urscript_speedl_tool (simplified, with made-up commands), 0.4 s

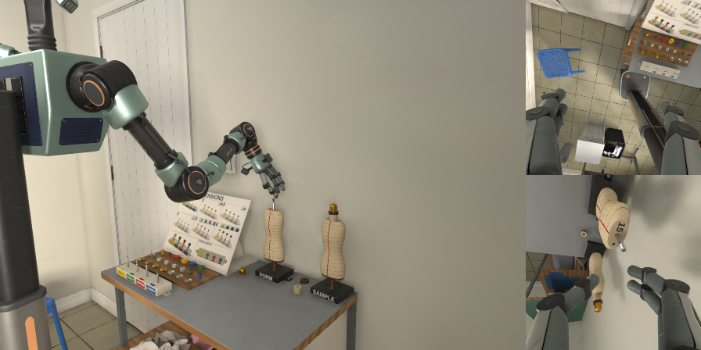R 46 259 1209, 51 86 -3, 32 -15 94, 39, tips 0 -28 146, 12 28 146, -12 27 147. L -738 44 1365, 0 100 0, 87 0 -50, 126, tips 0 75 145, 12 -74 147, -12 -74 147. Base. Camera 591, 0 16 99, 100 2 0

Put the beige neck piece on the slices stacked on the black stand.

right: speedl(in_tool([-0.030, -0.090, 0.064, -0.24, 0.21, -0.56]), a=5)
right: rq_move(174)
right: set_thumb([0.000, 0.000, 0.000])
right: set_index([0.000, 0.000, 0.000])
right: set_middle([0.000, 0.000, 0.000])
left: speedl(in_tool([0.000, 0.001, 0.000, 0.00, 0.00, 0.00]), a=5)
left: rq_move(0)
left: set_thumb([0.000, 0.000, 0.000])
left: set_index([0.000, 0.000, 0.000])
left: set_middle([0.000, 0.000, 0.000])
set_base([0.000, 0.000, 0.000])
